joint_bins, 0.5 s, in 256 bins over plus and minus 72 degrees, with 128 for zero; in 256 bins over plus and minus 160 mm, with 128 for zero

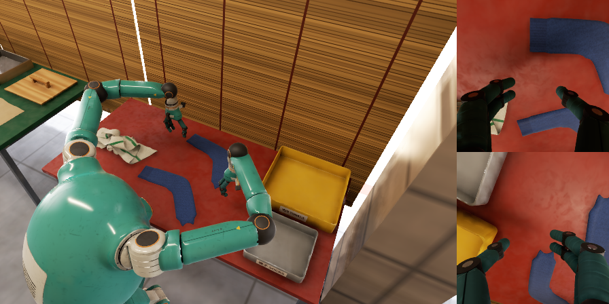R joints 102 55 -66 99 -88 93 99, 512 -121 118, 1 2 -100, -84 54 0, 65, tips 0 -47 146, 12 35 147, -12 35 147. L joints 104 82 -78 95 -79 82 -42, 538 326 123, 5 -6 -100, 21 -98 6, 66, tips 0 47 146, 12 -36 147, -12 -36 147. Torso joints 415. Base. Camera -48 -652 1135, 49 50 -72, 75 -66 4

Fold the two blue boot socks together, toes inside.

131 113 124 114 124 125 76 93 128 135 128 128 124 128 128 124 128 127 116 125 109 126 125 120 93 128 121 128 128 130 128 128 130 128 129 128 128 128
